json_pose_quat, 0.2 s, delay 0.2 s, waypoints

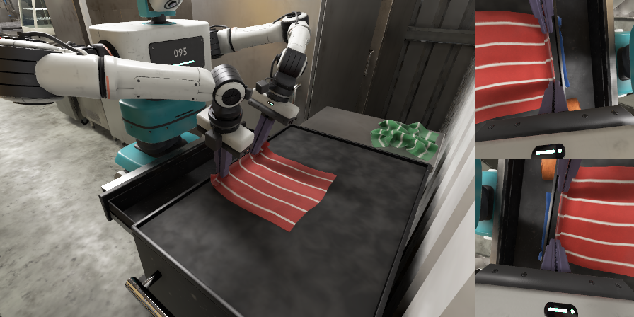R 403 -118 996, -25 21 -95, 97 0 -26, 3. L 404 27 995, -25 -21 -95, -97 -1 26, 2. Base. Camera 780 -538 1382, -52 67 -53, 79 61 0
{"right": {"position": [0.403, -0.118, 0.996], "rotation": [0.164, -0.708, -0.687, 0.019], "gripper": 0.003}, "left": {"position": [0.404, 0.027, 0.995], "rotation": [0.164, 0.709, -0.685, -0.020], "gripper": 0.002}, "base": [0.000, 0.000, 0.000]}

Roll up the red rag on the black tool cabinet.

{"right": {"position": [0.408, -0.119, 0.997], "rotation": [0.209, -0.705, -0.675, 0.066], "gripper": 0.006}, "left": {"position": [0.408, 0.027, 0.997], "rotation": [0.207, 0.706, -0.674, -0.064], "gripper": 0.005}}
